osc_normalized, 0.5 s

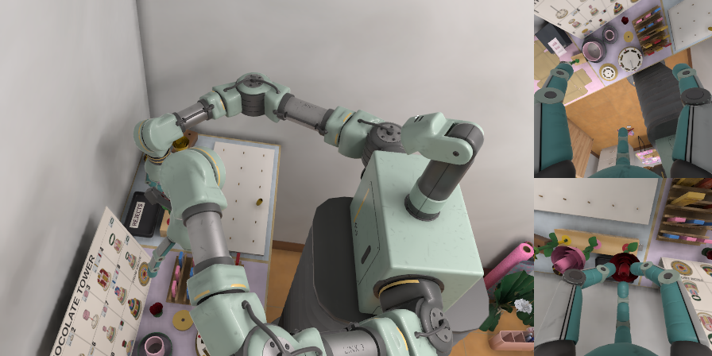R 575 -265 219, -8 -8 -99, 43 89 -10, 26, tips 0 -21 147, 18 10 147, -18 11 147. L 446 99 519, 0 0 -100, 0 -100 0, 142, tips 0 82 147, 71 -41 147, -71 -41 147. Base. Camera 381 515 1291, -6 -62 -78, -99 -4 11

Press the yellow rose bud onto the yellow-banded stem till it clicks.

[-0.070, -0.028, 0.159, -0.005, -0.019, 0.001, 0.64, 0.000, 0.000, 0.000, 0.000, 0.000, 0.000, 0.000, 0.000, 0.000, 0.000, 0.000, 0.000, 0.000, 0.000, 0.000, -1.00, 0.000, 0.000, 0.000, 0.000, 0.000, 0.000, 0.000, 0.000, 0.000, 0.000, 0.000, 0.000]
